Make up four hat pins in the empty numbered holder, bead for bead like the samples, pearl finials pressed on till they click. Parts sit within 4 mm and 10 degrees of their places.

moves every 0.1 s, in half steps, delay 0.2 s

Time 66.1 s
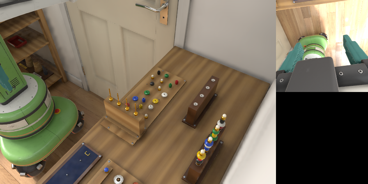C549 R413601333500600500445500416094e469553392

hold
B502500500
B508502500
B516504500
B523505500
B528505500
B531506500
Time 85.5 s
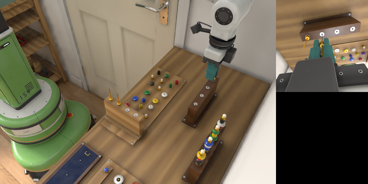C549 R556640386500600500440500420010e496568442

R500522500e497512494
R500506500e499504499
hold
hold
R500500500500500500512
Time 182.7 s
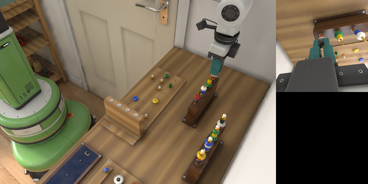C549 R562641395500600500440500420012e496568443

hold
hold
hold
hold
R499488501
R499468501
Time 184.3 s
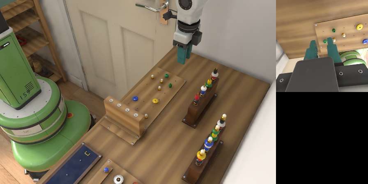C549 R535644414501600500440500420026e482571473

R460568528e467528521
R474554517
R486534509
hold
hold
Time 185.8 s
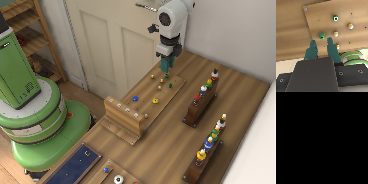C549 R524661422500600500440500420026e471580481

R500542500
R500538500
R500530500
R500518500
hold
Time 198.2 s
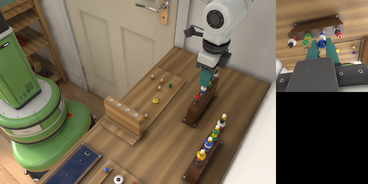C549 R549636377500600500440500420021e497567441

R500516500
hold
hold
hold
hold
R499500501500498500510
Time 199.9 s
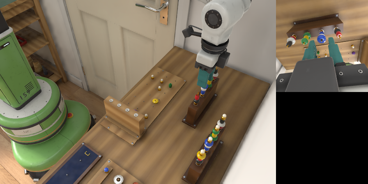C549 R547634378500600500442500419031e497567442

R441516519499462501500
R443524518501460501500
R447528516501462501500
R448532515500462500500
R451534515500460500500e477528528
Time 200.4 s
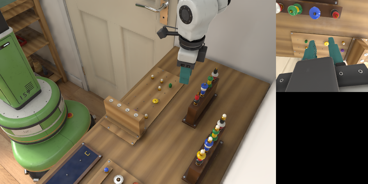C549 R533636383500600500469500405031e492570454

R454538515499460501500e477528525
R457542514499462501500
R458544513500462500500
R462548511501462501500
R468552508500462500500
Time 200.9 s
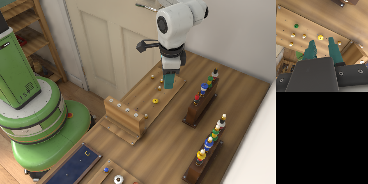C549 R520646386500600499504499400031e485579461

R473552508500464500500
R480546506500470500500
R487534505500480500500
R494516503
hold
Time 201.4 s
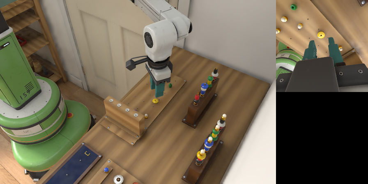C549 R512659389500600500536500407031e478589464

hold
hold
R500518500e501500496
R500536500
R500544500
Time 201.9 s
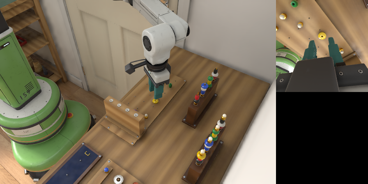C549 R511661389500600500539500408031e477591464

R500540500
R499530499
R500518500
R500508500
hold
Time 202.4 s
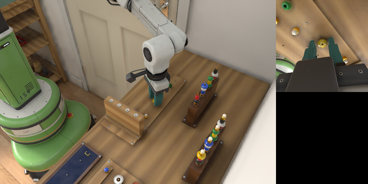C549 R511671389500600500539500408031e476594462

hold
hold
R500500500500500500470
hold
hold
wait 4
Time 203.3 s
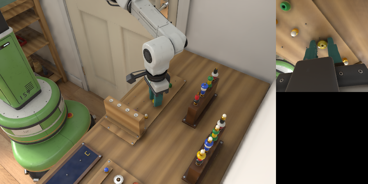C549 R511672389500600500539500408021e475595462

hold
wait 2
R500474500
R500448500500502500500
R503430497500510500500e522464509
R508428494501520501500e527456506
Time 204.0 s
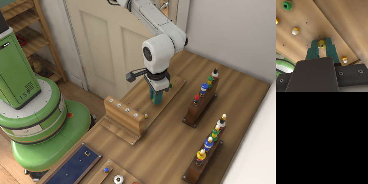C549 R512667389500600500539500408020e476593463

R514428491501530501500e531454499
R518430487500536500500e530454495
R523436483500538500500e529456489
R529438480500540500500e529456483
R532444478500540500500e530458479
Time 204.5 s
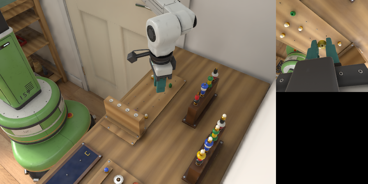C549 R516648386500600500513500401020e484581462

R536446476500538500500e530458473
R541450473500538500500
R544454470500540500500
R547462467500540500500
R551466465500538500500
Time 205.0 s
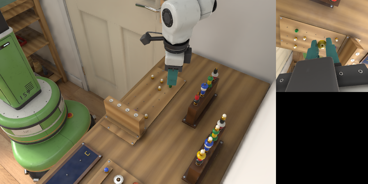C549 R525635380500600500480500402020e490572457

R554476465500538500500
R555484464499538499500
R548496468499532499500e518484448
R539504473499524499500e512488457
R522506485501514499500
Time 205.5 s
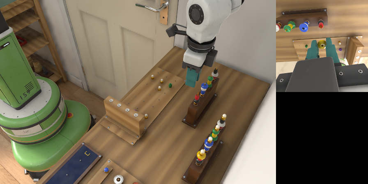C549 R538629371499600500447500415020e496566444

hold
R500500500
hold
R500502500
R500516500
R500530500
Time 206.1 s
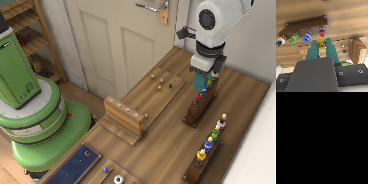C549 R542630368500600501440500420020e498564437

R500532500
R499526501
R499524501
R500524500
R500516500
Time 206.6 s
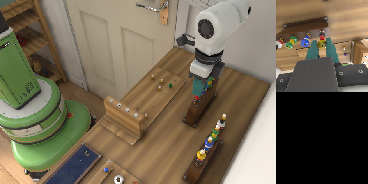C549 R542636368500600501440500420020e497568436

hold
hold
hold
R500500500500500500510
R500498500500500500508
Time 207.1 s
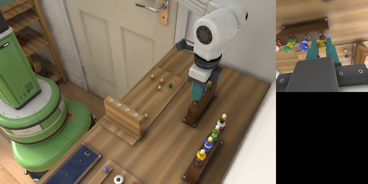C549 R542640368500600501440501420020e497570436

hold
hold
hold
hold
R499490501
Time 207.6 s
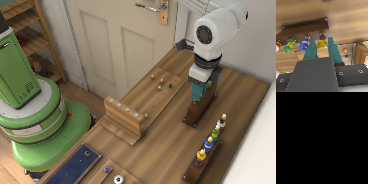C549 R543640368500600501440500420028e497569436

R499470501
R488462516
R468470544e490486564
R450490569e479496587
R444512576e470510592
R442532574e462522585
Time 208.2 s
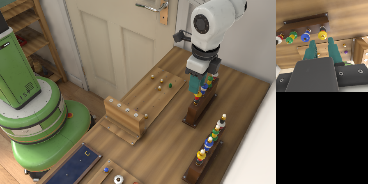C549 R539634373500600501440501420028e496567443

R445542574499500501500e458528578
R449550570e455532570
R452560564e454534561
R458568557e457534550
R462574550e459536538
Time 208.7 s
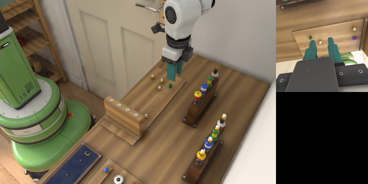C549 R525642392500600500440500420028e486572465

R473568538
R482554522
R492534512
hold
hold
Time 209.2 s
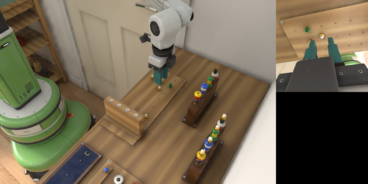C549 R516660404500600500440500420028e476582474

hold
R500514500500500500492
R500530500
R499536499
R499530499
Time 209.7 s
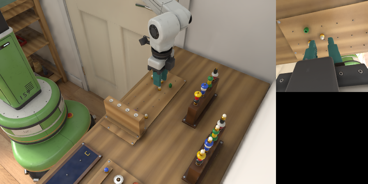C549 R516662404500600500440500420028e476583473

R500522500
R500516500
R500508500
hold
hold
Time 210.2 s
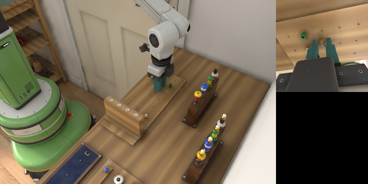C549 R516670404500600500440500420020e475587472

R500498500500500500480
hold
hold
hold
hold
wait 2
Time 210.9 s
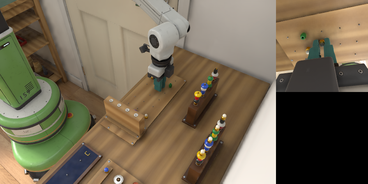C549 R516670404500600500440500420010e475587472

hold
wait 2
R500476500
R500448500e509470511
R510420498e517454511
R522404496e524446506
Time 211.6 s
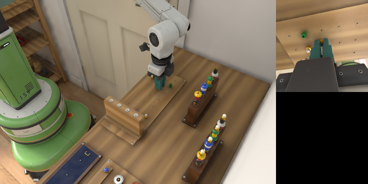C549 R516666404500600500440500420008e475586472

R541400491
R558404488
R572416484
R581426483
R591440481
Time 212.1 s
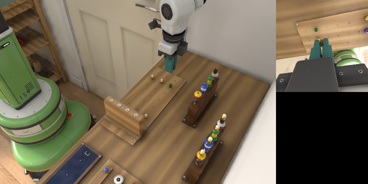C549 R526642402500600500440500420008e481573472

R598452479e543460439
R601468479
R603480480
R583498484
R556508489
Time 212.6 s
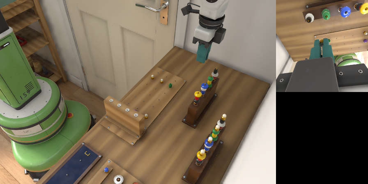C549 R551629397499600500440499420008e493563457

R528508496
hold
R501500501
hold
R500504500
R500516500
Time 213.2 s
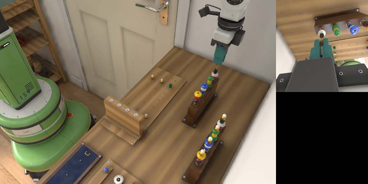C549 R562630395500600500440500420008e497562445

R500528500
R500532500
R499528499
R500524500
R500530500
